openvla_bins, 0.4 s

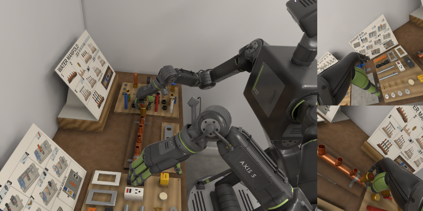R -75 12 1144, -9 76 64, -100 -7 -6, 14, tips 13 27 125, 18 68 125, 6 45 70, -10 42 62, -22 41 56. L -4 175 608, -7 77 64, 99 1 11, 96, tips 15 12 123, 21 -106 124, 4 -106 125, -13 -107 122, -28 -104 102. Base. Camera 1635, 8 -77 -64

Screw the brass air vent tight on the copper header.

128 128 128 128 128 128 52 127 114 131 126 142 131 128 128 128 128 128 128 128 128 128 128 128 128 128 128 128 255 128 128 128 128 128 128 128 128 128 128 128 128 128 128 128 128 128 128
